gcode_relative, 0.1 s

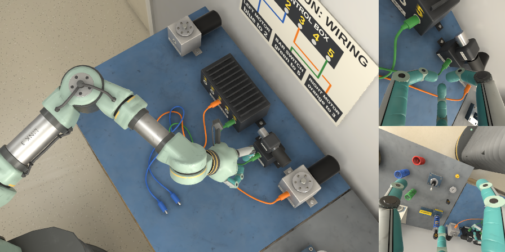R 450 -287 282, 0 0 -100, 0 100 0, 142, tips 0 -82 147, 71 41 147, -71 41 147. L 674 131 67, 64 1 -77, 77 1 64, 18, tips 0 17 132, 15 -9 133, -15 -8 133. Base. Camera 403 -162 1256, 14 34 -93, 92 -39 0

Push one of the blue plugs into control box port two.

T2 G91 G1 X-11.2 Y2.8 Z1.8 A-0.1 B0.3 C-4.2 S18.2
